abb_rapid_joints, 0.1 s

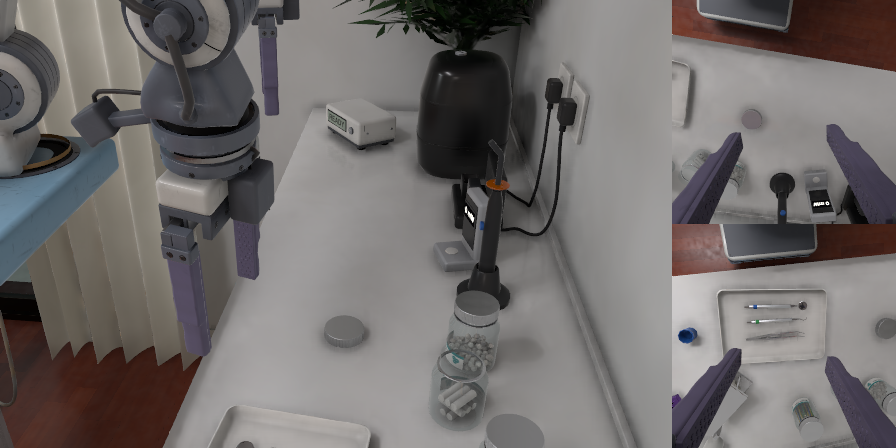R joints -6 13 116 11 54 11, 623 -111 289, -5 15 -99, 21 97 14, 80. L joints 18 3 119 0 59 -4, 582 285 335, 0 0 -100, -25 97 0, 80. Torso joints 873. Camera 762 -522 594, -10 87 -48, 99 11 0
T_ROB_R: MoveAbsJ [-5.9,13.2,115.9,11.1,53.7,10.8], vmax, fine, tool0;
T_ROB_R: g_MoveTo 80.0;
T_ROB_L: MoveAbsJ [18.2,2.8,118.7,-0.2,58.7,-3.8], vmax, fine, tool0;
T_ROB_L: g_MoveTo 80.0;
Set_torso [873.3];

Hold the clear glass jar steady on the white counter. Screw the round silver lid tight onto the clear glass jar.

T_ROB_R: MoveAbsJ [-3.6,19.3,113.7,20.9,51.4,10.6], vmax, fine, tool0;
T_ROB_L: MoveAbsJ [15.1,6.5,118.2,-0.2,55.5,10.3], vmax, fine, tool0;
